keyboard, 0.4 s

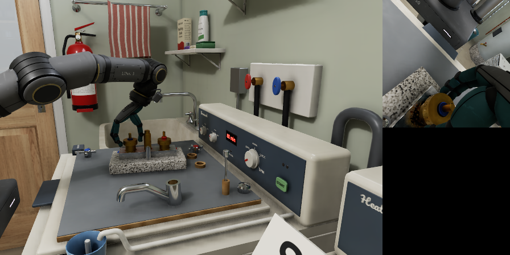R -184 237 768, 13 99 4, -96 14 -26, 45, tips 13 11 105, 20 68 105, 5 68 105. Base. Camera 335, 0 25 97, 100 0 0

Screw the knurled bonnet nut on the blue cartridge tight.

> f1 e1 x9 thumb 0 5 0 index 0 -6 0 middle 0 -5 0
